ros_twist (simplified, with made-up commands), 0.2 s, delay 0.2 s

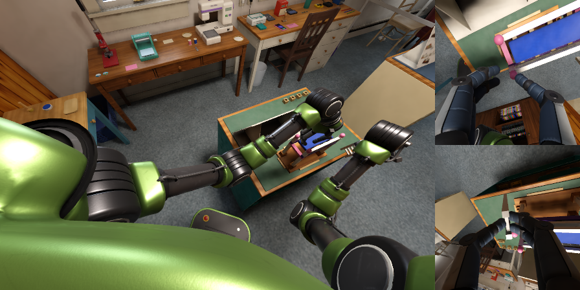R 573 -476 278, 32 -17 -93, -46 83 -31, 2, tips 0 -10 145, 12 8 147, -12 9 146. L 535 -263 276, 3 -2 -100, 24 -97 3, 25, tips 0 22 145, 12 -21 147, -12 -20 147. Base. Camera 97 16 835, 47 15 -87, 30 -96 0

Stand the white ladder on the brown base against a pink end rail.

right_twist: {linear: {x: 0.187, y: 0.067, z: -0.037}, angular: {x: 0.17, y: 0.54, z: 0.20}}
right_gripper: {position: 0.000}
right_thumb: {thumb_x: 0.000, thumb_y: 0.000, thumb_z: 0.000}
right_index: {index_x: 0.000, index_y: 0.000, index_z: 0.000}
right_middle: {middle_x: 0.000, middle_y: 0.000, middle_z: 0.000}
left_twist: {linear: {x: 0.058, y: 0.124, z: -0.009}, angular: {x: -0.09, y: -0.12, z: 0.17}}
left_gripper: {position: 0.025}
left_thumb: {thumb_x: 0.000, thumb_y: 0.000, thumb_z: 0.000}
left_index: {index_x: 0.000, index_y: 0.000, index_z: 0.000}
left_middle: {middle_x: 0.000, middle_y: 0.000, middle_z: 0.000}
cmd_vel: {linear: {x: 0.000, y: 0.000}, angular: {z: 0.00}}
